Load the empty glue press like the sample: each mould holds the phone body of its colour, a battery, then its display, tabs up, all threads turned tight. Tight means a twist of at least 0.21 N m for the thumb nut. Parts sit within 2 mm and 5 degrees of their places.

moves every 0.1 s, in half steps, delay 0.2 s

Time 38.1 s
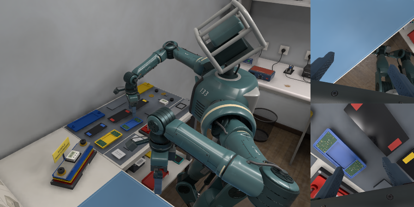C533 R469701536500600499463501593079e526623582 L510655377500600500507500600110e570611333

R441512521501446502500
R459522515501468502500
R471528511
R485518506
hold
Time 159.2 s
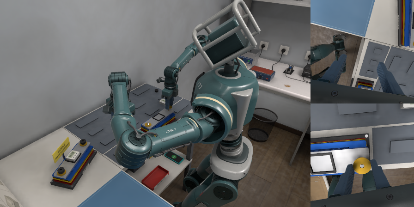C533 R525694539500600500550500587035e572617595 L473657440500600500420500560063e492615368

R500518500
R500520500
R500512500
hold
hold
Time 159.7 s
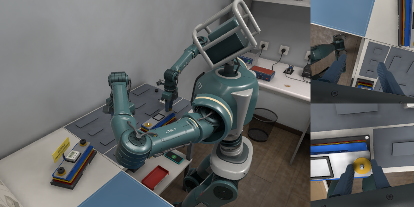C533 R525698539499600500550500587035e571620595 L473657440500600500420500560063e492615368

R500500500500500500510
R500500500500500500509
hold
hold
hold
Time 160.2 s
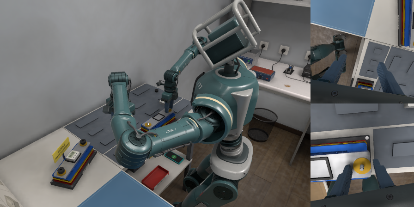C533 R525699539499600500550500587044e570620595 L473657440500600500420500560063e492615368

hold
R500488507
R501468519
R504462529500488500495
R505476534500464500500
R506490535500446500500e532496506
R504496539500438500500e536496508
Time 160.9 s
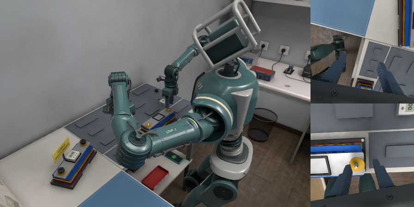C533 R525693544499600500543500590039e575618596 L473657440500600500420500560063e492615368

R505498544500434500500
R508498551500432500500
R508500558500430500500
R508500561502430499500
R508500558502432499500
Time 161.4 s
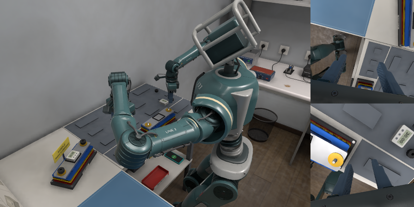C533 R527692557499600499483500599039e587618598 L473657440500600500420500560063e492616368

R507500557500432500500
R508502558500432500500e536506501
R508502558500430500500e533504501
R507500557500430500500e530504500
R507502552502430499500e523506501
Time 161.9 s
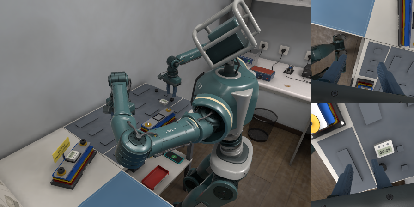C533 R529692573499600499427500568039e598621599 L473657440500600500420500560063e492615368

R504504542502432499500e514502499
R504508532500430500500
R505524534500444500500
R505552541500472500500
R506564535500490500500
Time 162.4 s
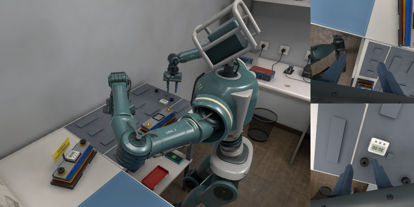C533 R531693585500600500401500510039e603623599 L473657440500600500420500560063e492616368

R503554518
R501536504
hold
hold
hold
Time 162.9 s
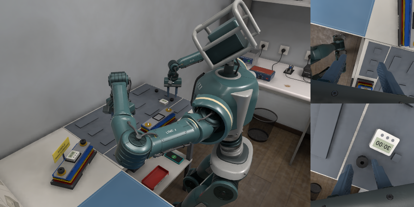C533 R532706591500600499400500502039e603626599 L473657440500600500420500560063e492616368

hold
R501516502
R501530502
R501532502
R498524501
R500514500
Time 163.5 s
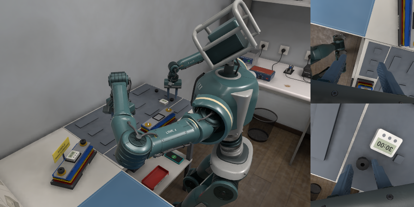C533 R532710591500600500400500502039e602627600 L473657440500600500420500560063e492616368

hold
R500500500
R499500498501500502480
hold
R500500500
